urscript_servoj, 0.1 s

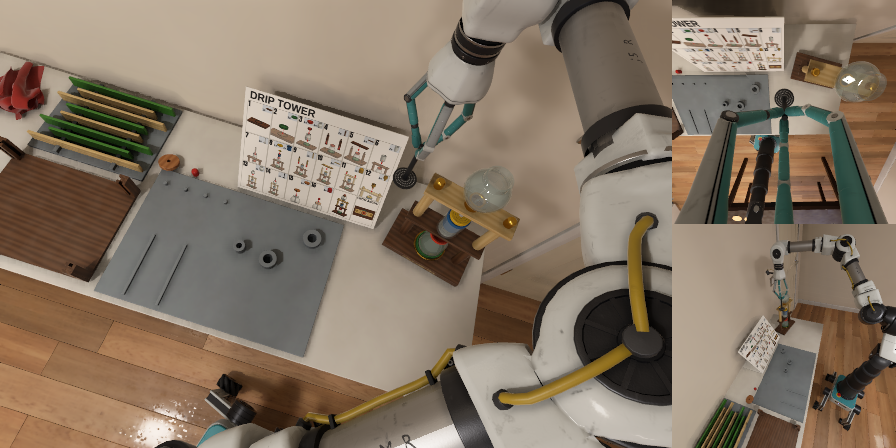R joints 44 141 -75 73 -53 86 -49, 14 -778 482, -1 1 -100, -96 28 2, 5, tips 0 -7 199, 7 4 199, -10 6 199. Torso joints 449. Base. Camera 3 -365 1001, 11 -37 -92, -85 -51 10
servoj([0.7729, 2.4671, -1.3085, 1.2715, -0.9199, 1.5052, -0.8563])
rq_move(248)
set_thumb([0.000, -0.007, 0.199])
set_index([0.007, 0.004, 0.199])
set_middle([-0.010, 0.006, 0.199])
set_torso([0.449])
set_base([0.000, 0.000, 0.0000])

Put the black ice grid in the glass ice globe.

servoj([0.7637, 2.4678, -1.3386, 1.0640, -0.9069, 1.6132, -0.9849])
rq_move(255)
set_thumb([0.000, -0.001, 0.197])
set_index([-0.003, 0.001, 0.196])
set_middle([0.000, 0.001, 0.195])
set_base([0.000, 0.000, -0.0002])
